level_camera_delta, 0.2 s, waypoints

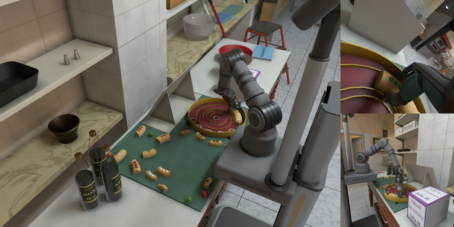R 365 1011 1347, 0 100 1, 90 -1 44, 28, tips 12 11 105, 12 67 106, 5 37 56. Base. Camera 1045, 0 61 79, 100 0 0

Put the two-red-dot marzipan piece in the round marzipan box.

R500501501500500500501t500500500i501500500m500500505 B500500500
